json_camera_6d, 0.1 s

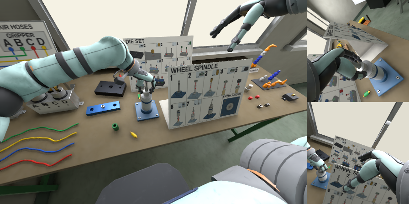R 189 -173 283, -51 56 65, -7 -79 62, 81, tips 13 -10 103, 18 89 104, 3 90 105. L -33 -50 461, -6 62 78, -97 15 -20, 28, tips 15 -19 104, 21 -59 106, 5 -59 105. Base. Head -19 44. Camera 492, 5 -62 -79
{"right": {"position": [0.189, -0.173, 0.283], "rotation": [-0.857, -0.270, -0.439, -0.068, -0.785, 0.615], "gripper": 0.081, "thumb": [0.013, -0.010, 0.103], "index": [0.018, 0.089, 0.104], "middle": [0.003, 0.090, 0.105]}, "left": {"position": [-0.033, -0.050, 0.461], "rotation": [0.242, 0.772, -0.587, -0.968, 0.153, -0.198], "gripper": 0.028, "thumb": [0.015, -0.019, 0.104], "index": [0.021, -0.059, 0.106], "middle": [0.005, -0.059, 0.105]}, "base": [0.000, 0.000, 0.000], "head": [-0.329, 0.764]}

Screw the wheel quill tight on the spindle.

{"right": {"position": [0.190, -0.173, 0.283], "rotation": [-0.857, -0.270, -0.439, -0.068, -0.786, 0.615], "gripper": 0.081, "thumb": [0.013, -0.010, 0.103], "index": [0.018, 0.089, 0.104], "middle": [0.003, 0.090, 0.105]}, "left": {"position": [-0.031, -0.049, 0.460], "rotation": [0.656, 0.612, -0.442, -0.753, 0.489, -0.441], "gripper": 0.029, "thumb": [0.015, -0.019, 0.104], "index": [0.020, -0.060, 0.106], "middle": [0.005, -0.060, 0.105]}, "base": [0.000, 0.000, 0.000], "head": [-0.329, 0.764]}
